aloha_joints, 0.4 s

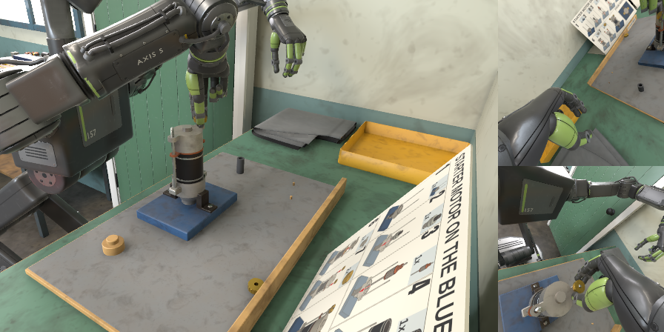R joints 114 38 -83 76 139 -98 -60, 434 -140 205, 1 0 -100, -39 92 0, 21, tips 15 31 125, 24 66 125, 7 67 126, -10 40 66, -22 39 60. L joints -41 138 62 77 129 -69 -10, 529 211 239, 0 0 -100, -76 65 0, 33, tips 15 -23 125, 24 -70 125, 6 -71 125, -10 -40 66, -22 -39 59. Torso joints 256. Base. Camera 678 -728 427, -21 87 -46, 96 26 5
[-0.710, 2.414, 1.088, 1.340, 2.246, -1.209, -0.178, 0.34, 0.015, -0.023, 0.125, 0.024, -0.070, 0.125, 0.006, -0.071, 0.125, -0.010, -0.040, 0.066, -0.022, -0.039, 0.059, 1.992, 0.657, -1.454, 1.335, 2.431, -1.713, -1.043, 0.22, 0.015, 0.031, 0.125, 0.024, 0.066, 0.125, 0.007, 0.067, 0.126, -0.010, 0.040, 0.066, -0.022, 0.039, 0.060, 0.256, 0.000, 0.000, 0.000]

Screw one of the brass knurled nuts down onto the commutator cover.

[-0.709, 2.414, 1.089, 1.339, 2.247, -1.211, -0.178, 0.34, 0.015, -0.023, 0.125, 0.024, -0.070, 0.125, 0.006, -0.071, 0.126, -0.010, -0.041, 0.065, -0.021, -0.039, 0.059, 2.078, 0.801, -1.514, 1.567, 2.297, -1.435, -0.566, 0.03, 0.016, 0.046, 0.120, 0.023, 0.059, 0.123, 0.006, 0.059, 0.123, -0.010, 0.040, 0.063, -0.021, 0.039, 0.057, 0.255, 0.000, 0.000, 0.000]
